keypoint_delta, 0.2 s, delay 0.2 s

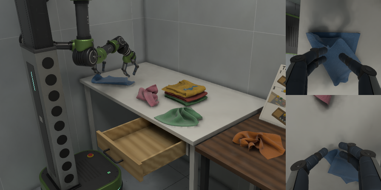R -108 594 1800, 2 99 10, -90 6 -43, 24, tips 0 -21 146, 12 20 146, -12 20 146. L -332 615 1964, 17 98 13, 65 -21 73, 26, tips 0 21 145, 12 -22 146, -12 -23 146. Base. Camera 1479, -2 38 92, 100 5 0

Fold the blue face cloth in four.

R518517558484504489491499494t500500500i500500501m500499500 L551483569480511468483497475t500501501i500502501m500503500 B500500500
